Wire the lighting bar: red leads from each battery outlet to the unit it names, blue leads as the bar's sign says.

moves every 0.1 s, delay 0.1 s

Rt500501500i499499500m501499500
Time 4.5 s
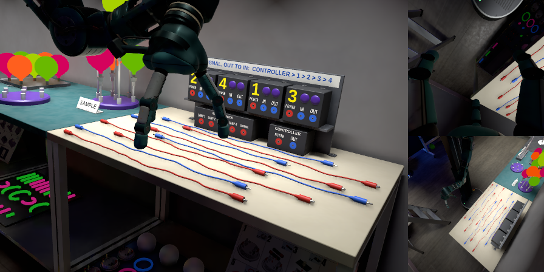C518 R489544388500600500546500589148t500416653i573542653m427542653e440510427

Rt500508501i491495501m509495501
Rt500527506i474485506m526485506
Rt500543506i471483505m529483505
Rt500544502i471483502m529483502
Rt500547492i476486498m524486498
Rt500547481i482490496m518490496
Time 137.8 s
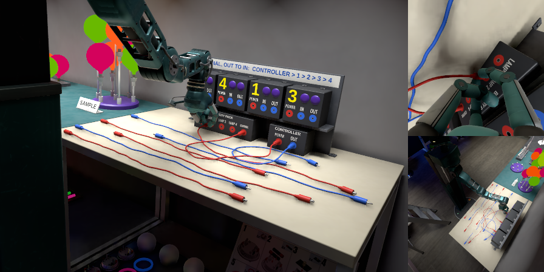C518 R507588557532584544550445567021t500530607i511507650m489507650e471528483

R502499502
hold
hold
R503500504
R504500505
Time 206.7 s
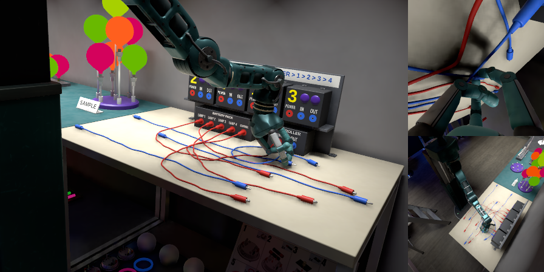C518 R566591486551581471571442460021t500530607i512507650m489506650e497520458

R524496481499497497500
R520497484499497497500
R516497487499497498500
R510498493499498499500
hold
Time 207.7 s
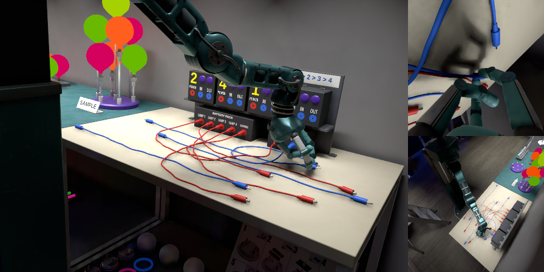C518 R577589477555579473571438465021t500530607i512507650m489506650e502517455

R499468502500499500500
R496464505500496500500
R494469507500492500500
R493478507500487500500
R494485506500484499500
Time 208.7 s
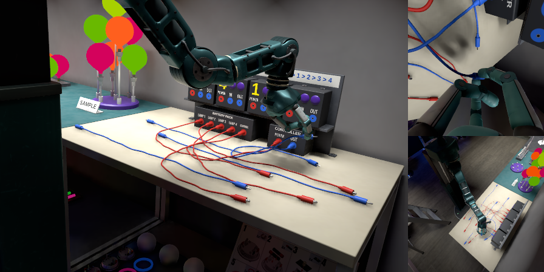C518 R573569483564577500577436496021t500530607i512507650m489506650e493527450

R495492506501482495500
R495492506500482496500
R495491507500482496500
R495492507500482496500
R496492507499482496500
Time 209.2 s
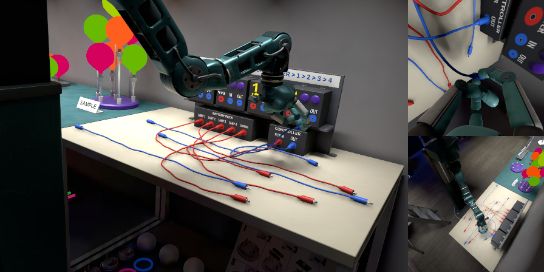C518 R570564488566571523568430520021t500530607i512507650m489506650e489531447

R496491507498482497500
R497492507497482498500
R498493507497482498500
R499493507497482498500
R499494507497482498500
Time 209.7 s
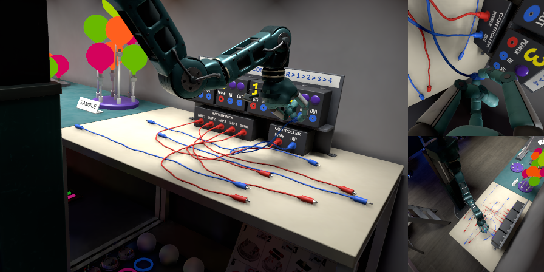C518 R568560492559570541554428544021t500530607i512507650m489506650e490530447

R500496508496482499500
R501498513496484502500
R504500518496487504500
R507505521495493507500
R509510521494498510500
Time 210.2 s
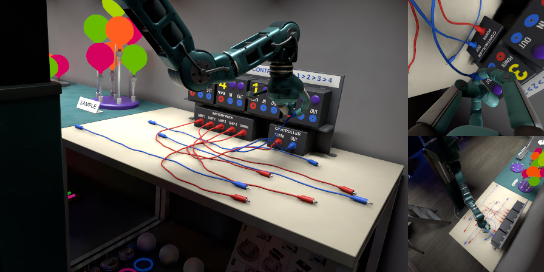C518 R569559499544574551541433562021t500530607i512507650m489506650e497523452

R509509516494500510500
R506506509496500507500
R502503504
R500501501499501501500
hold
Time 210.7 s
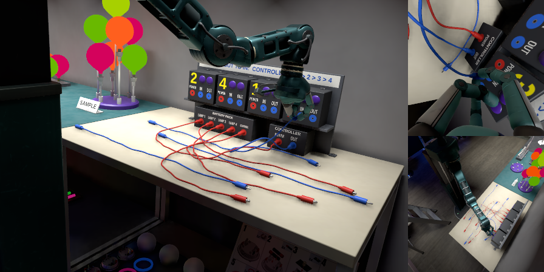C518 R572563505534582546548443567021t500530607i512507650m489506650e504513457

R500500500500500500500
hold
hold
hold
R502499502499500501500
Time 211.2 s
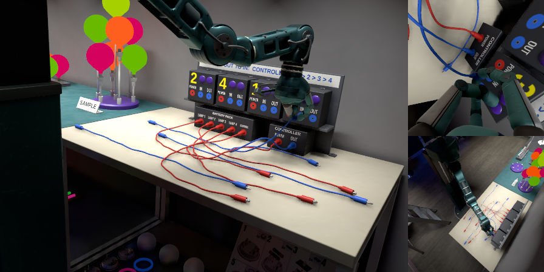C518 R572563505534582546549443567021t500530607i512507650m489506650e504513457

R503499505498500502500
R504498506
R503499504499500501500
R502500503
R502500503
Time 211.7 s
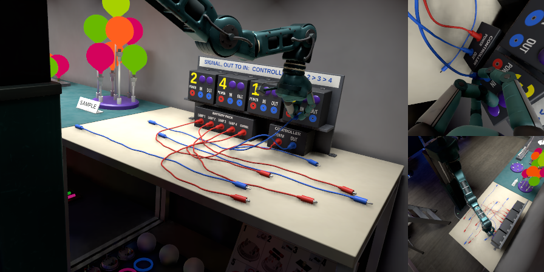C518 R573563507531584544550446568021t500530607i512507650m489506650e507507460

R502499503
R502499504
R502500503
hold
hold
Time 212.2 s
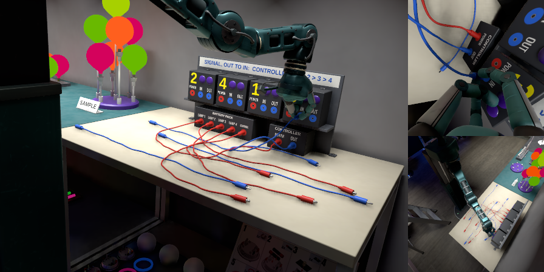C518 R574563508531584544550446568021t500530607i512507650m489506650e508505461

R502500504
R504500505
R505500507500500499500
R505500507
R505500507
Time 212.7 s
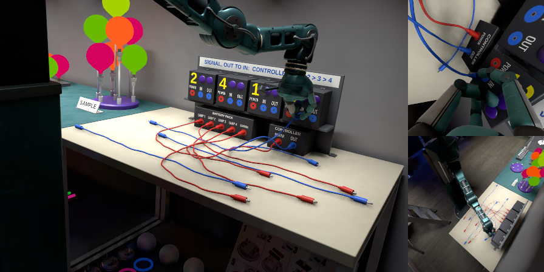C518 R575563509532584543550447568021t500530607i512507650m489506650e509502462

R505500509
R506500510
R507499511
R508499511
hold
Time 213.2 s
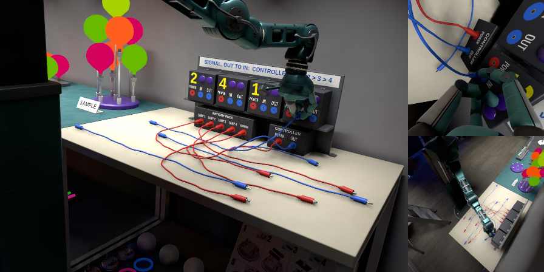C518 R576563510531585543550447568021t500530607i512507650m489506650e512497464

R505500508
hold
hold
hold
R503500505
R501500502
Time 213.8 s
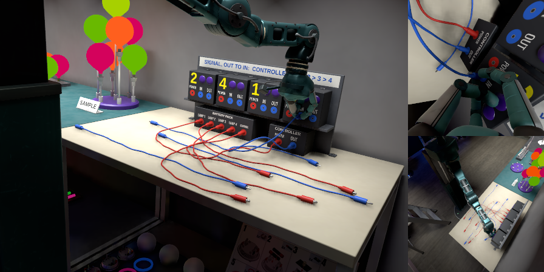C518 R576563510531585543550447568021t500530607i512507650m489506650e511498463

R501500502
hold
hold
Ri494497495m506496495
Ri512507498m488507498
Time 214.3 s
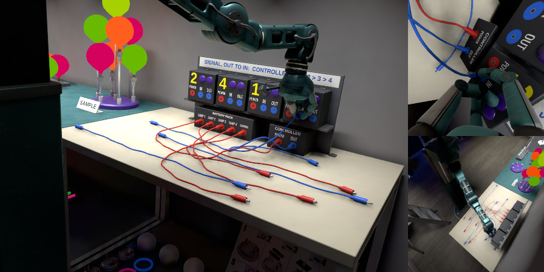C518 R576563510532584543550446568021t500530607i512507650m489506650e510500463

hold
Ri512507497m488507497
Ri507504502m493504502
Ri504502506m494503505
Ri494497504m502499505
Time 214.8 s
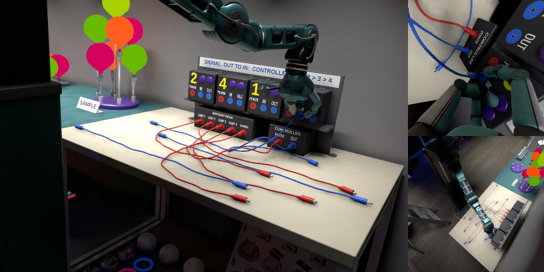C518 R576563510532584544550446568038t500530607i523513648m477513648e510500463

Ri488493502m508496503
Ri488493502m510494503
R500501501i498499500m509495501
Ri505503499m505497500
Ri512507498m498501497
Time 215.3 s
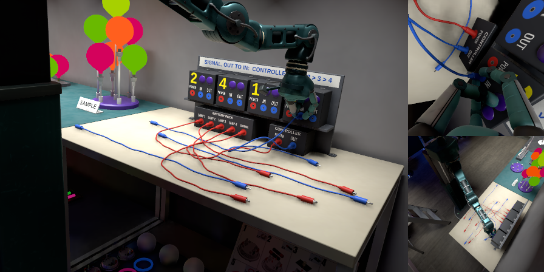C518 R576563511532584544550446568025t500530607i514508652m486508653e510500463

Ri507504498m488507498
Ri503502499m488507498
R498496498501500499500m492504499
R495489494502500496500i498499502m499501500
R492485489503500495500i498499501m503498500
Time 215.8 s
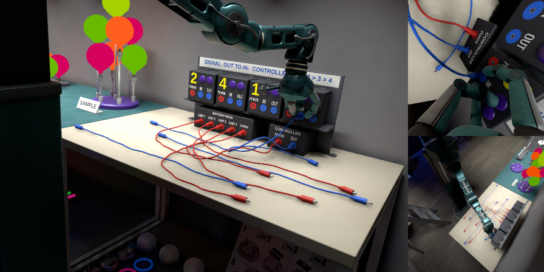C518 R575561510533583544549445567038t500530607i521512650m476514650e508506461

R488485487505500492500i498499501m504498501
R484487486508499488500i499499501m504498502
R480490485508496486500
R477493485506492487500
R474497485503488488500
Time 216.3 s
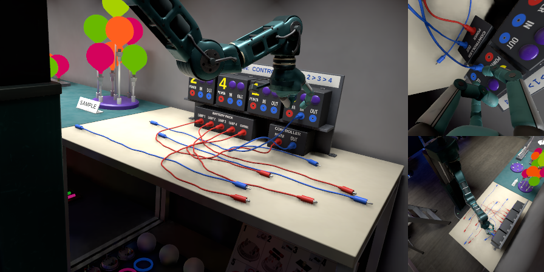C518 R568554503546570554534430562033t500530607i519511652m481511652e493527451

R470500485501486489500
R469502487499485490500
R470503491498484492500
R469504496498483493500
R466505501497483494500
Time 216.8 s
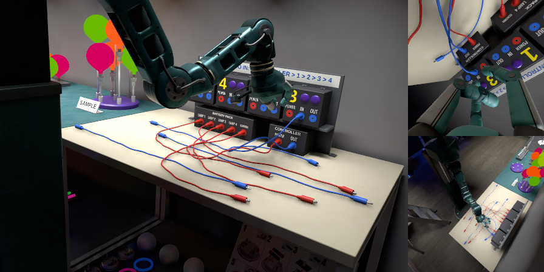C518 R551554498542563566504427568033t500530607i519511652m481511652e477538442

R463506505497483495500
R460507510497483497500
R458508514497482498500
R457509518497482498500
R458509520497482499500
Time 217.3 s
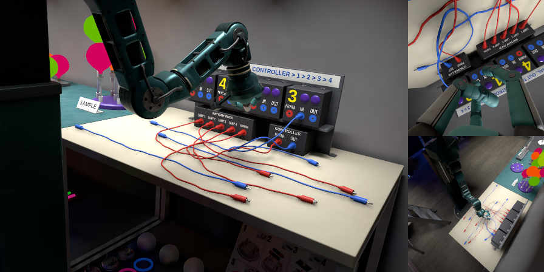C518 R530558503524564573476431569033t500530607i519511652m481511652e466543439

R460509520497483500500
R462508520497483501500
R463508520496482502500
R463508521495482502500
R463508521495483502500
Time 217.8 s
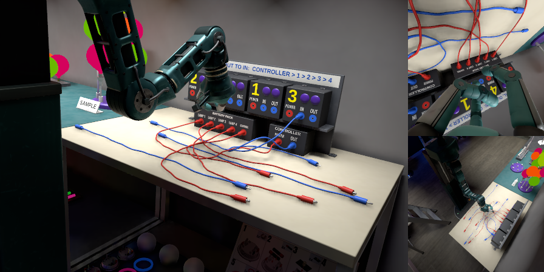C518 R509563514499569572456435562033t500530607i519511652m481511652e462543441

R463508520495483502500
R463508520495483503500
R465509519494483503500
R468511517493483503500
R471516516492486504500
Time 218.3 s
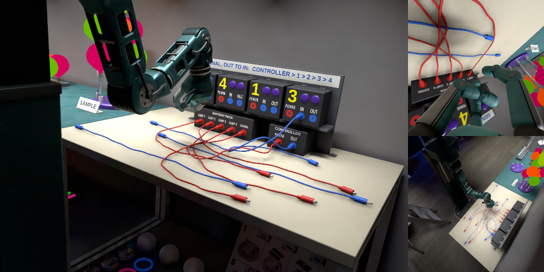C518 R489568525475576560440439552033t500530607i519511652m481511652e461541449

R472523514490490506500
R474528511489495507500
R479530509490498506500
R484527506492500504500
R489521503495501502500
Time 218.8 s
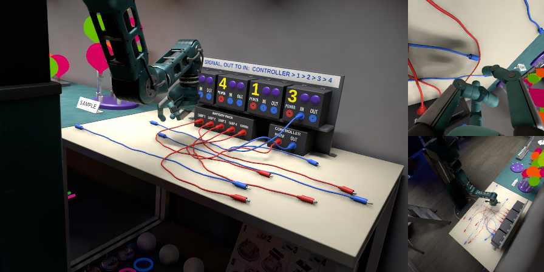C518 R475581531460581542440442555033t500530607i519511652m481511652e461538458

R494514501
R498506500
R500501500500500500500
hold
hold
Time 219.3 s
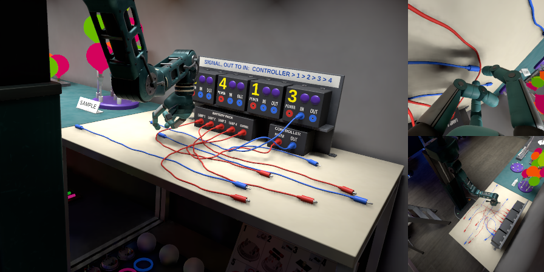C518 R473586531459582540441443557033t500530607i519511652m481511652e461537458

hold
hold
R500508500
R500515500500501500500
R500516499
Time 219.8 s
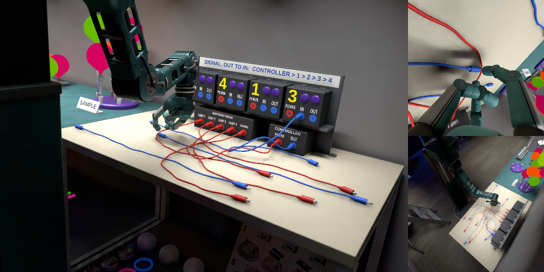C518 R473589532459582540441443557033t500530607i519511652m481511652e460538458

R500513500500501500500
R500507500
hold
hold
R500501500
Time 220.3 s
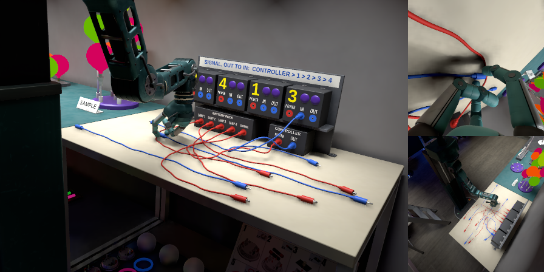C518 R473593531459582541442443558033t500530607i519511652m481511652e460538458

hold
hold
hold
Ri483490496m518489494
Ri478487488m522487488
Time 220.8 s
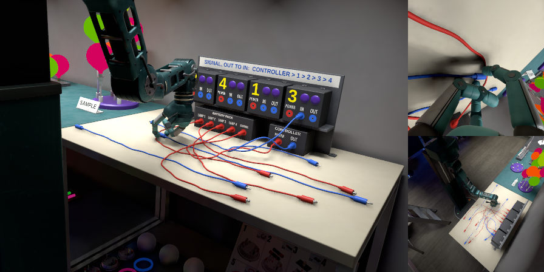C518 R473593531459582541442443558028t500530607i516509652m485509651e460538458

Ri478487487m522487487
Ri477487483m523487483
Ri477487483m523487483
hold
hold
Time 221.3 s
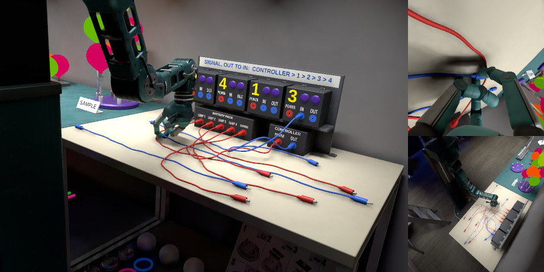C518 R473593532459582541442443558021t500530607i512507650m489506650e460538458

hold
hold
R504500496
R508499492
R510498490
R508498491
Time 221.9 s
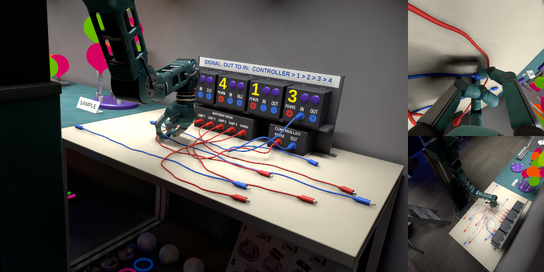C518 R475593529459582541442443558021t500530607i512507650m489506650e461538456

R505499495
hold
hold
hold
hold
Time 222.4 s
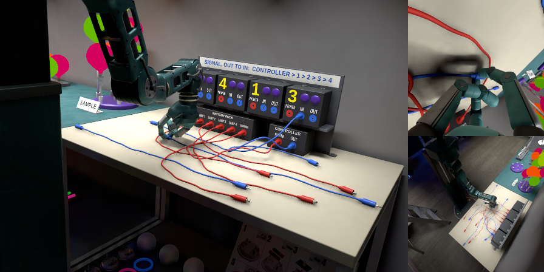C518 R477592528459582541442443558021t500530607i512507650m489506650e461539455

R500497500
R500490500e500491501
R500482500e500482501
R500478500e500477501
R500481500e500478500
R500486500e500484500
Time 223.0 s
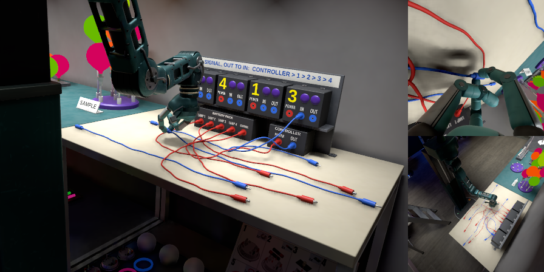C518 R477585528459582541442443558021t500530607i512507650m489506650e461530455

hold
hold
hold
hold
R505496500500506500500
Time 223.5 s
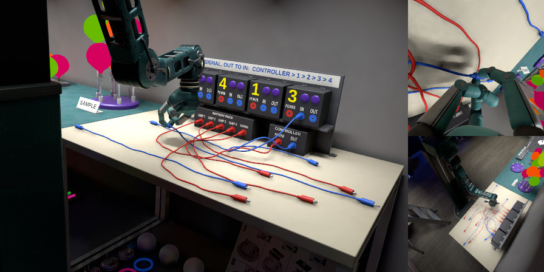C518 R477582528459582541442443558021t500530607i512507650m489506650e461529455

R510492501500512500500
R514489502500516500500
R516487502500518500500
R516487502501519500500
R515487502502519499500
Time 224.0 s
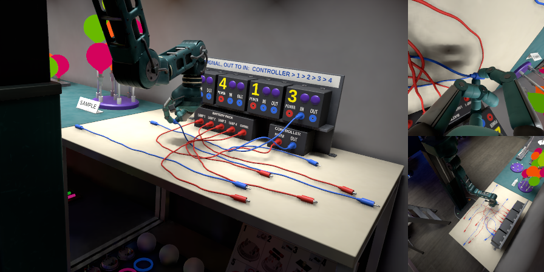C518 R483577528471582550458442570021t500530607i512507650m489506650e462529454

R515488502503519498500
R515488502505518498500
R515489502506518498500
R514489502506518499500
R514488503506518499500
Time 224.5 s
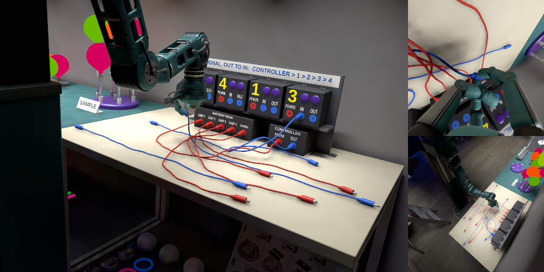C518 R492571530493578562482438576021t500530607i512507650m489506650e461530451

R514488503506518499500
R514489503506518500500
R515489504506518500500
R515488504505518501500
R515488504504518502500
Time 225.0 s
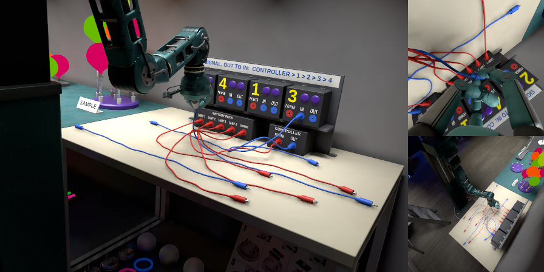C518 R500565531516571569506430571021t500530607i512507650m489506650e461531450

R515488505503518503500
R514489505503518503500
R514492506502518503500
R514494508501518504500
R518498514499515504500
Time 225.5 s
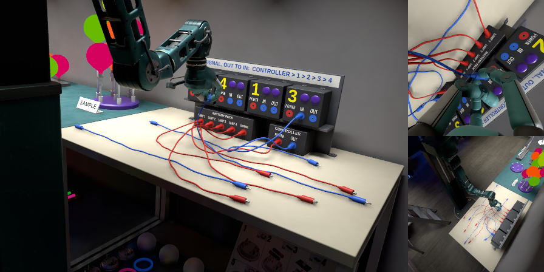C518 R509559534535569564532427560021t500530607i512507650m489506650e464528455

R522503519495510504500
R520507519491505505500
R514508515489502506500
R509507510490500506500
R505504507493500504500
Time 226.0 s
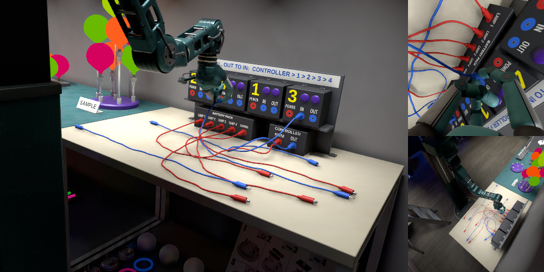C518 R518562542536579549547439564021t500530607i512507650m489506650e473517470

R502502503496500502500
hold
hold
hold
hold
R502499503499500502500
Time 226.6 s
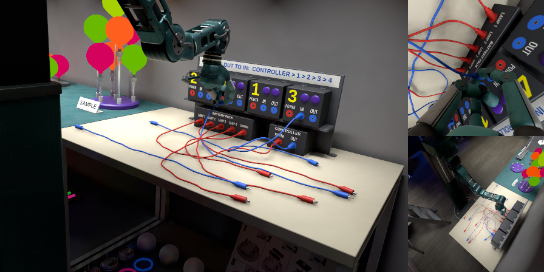C518 R519563543534582545549443567021t500530607i512507650m489506650e475514472

R505497505497500502500
R506497506
R504499504499500501500
R502500503
R502499503
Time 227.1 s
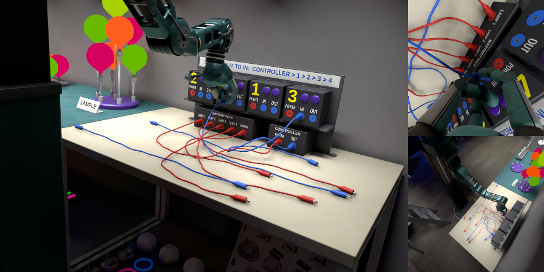C518 R521563545531585543550447568021t500530607i512507650m489506650e478510476

R502499504
R502500503
R502500502
hold
hold
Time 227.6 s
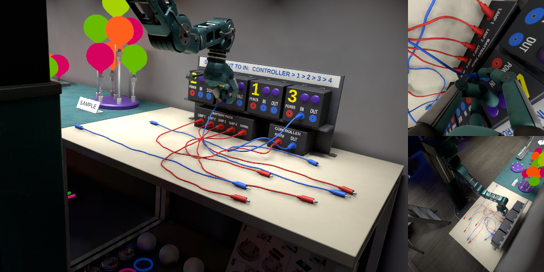C518 R522562546531585543550447568021t500530607i512507650m489506650e478509477

R502500503
R503500505
R504500506
R505500506
R505500506
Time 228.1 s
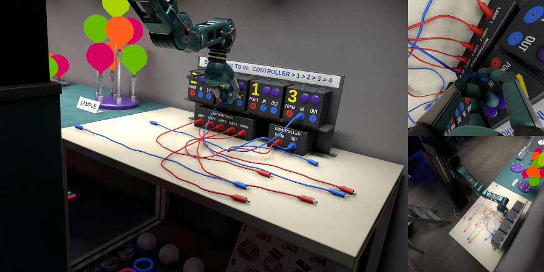C518 R522563547531585543550447568021t500530607i512507650m489506650e479507478

R506500507
R507499509
R507499510
R506500508
R506500507
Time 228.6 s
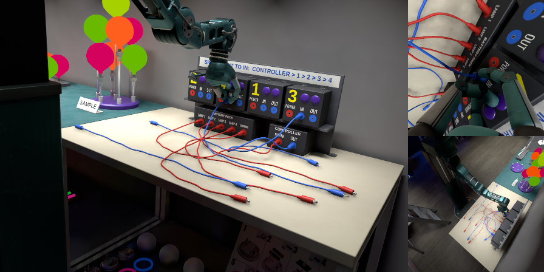C518 R523563548531585542550448569021t500530607i512507650m489506650e480504480

hold
R506500507501500499500
hold
R505500507
R503500504
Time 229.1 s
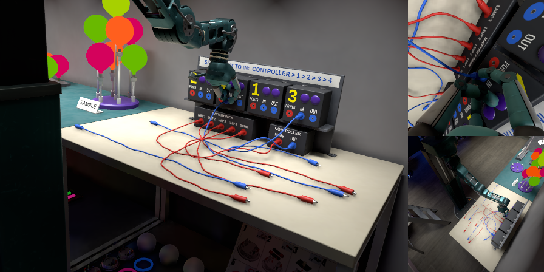C518 R523563548531585543550447569021t500530607i512507650m489506650e481504480

R501499501
hold
R501500501
hold
hold
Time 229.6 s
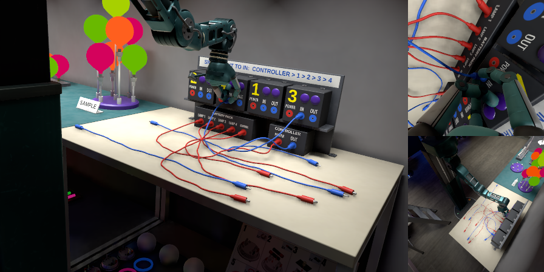C518 R523563548531585543550447568021t500530607i512507650m489506650e480506479

Ri510506498m491505498
Ri512507498m488507498
R501499501i512507498m488507498
Ri513508500m485509500
Ri505503503m493504503
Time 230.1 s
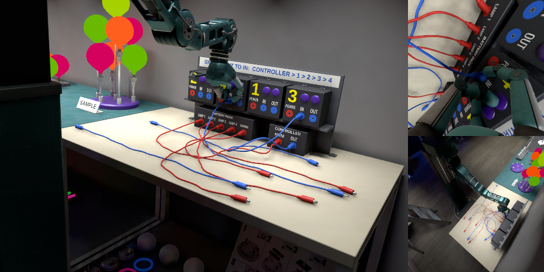C518 R523563549531585543550447568040t500530607i524514647m477513647e480505479

Ri501501505m498501504
Ri493496504m505497505
Ri490494503m508495504
Ri492495502m508496503
Ri499500500
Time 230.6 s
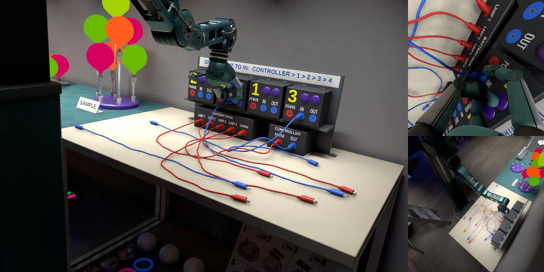C518 R523563548532584543550446568033t500530607i519511653m480512654e480506479

R500500500i504502499m499500499
Ri505503499m496502498
R499499499501500500500m495503498
R497493495505500497500
R493486488509500495500i502501500
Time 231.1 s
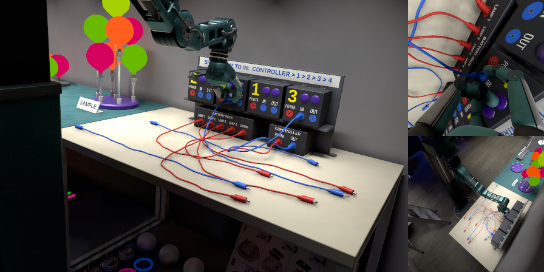C518 R523561548533583546549444567038t500530607i523513652m478513652e479508477

R490483481513500493500
R490483476515501492500
R492488474513506493500
R494494475511512497500
R495498474509515500500
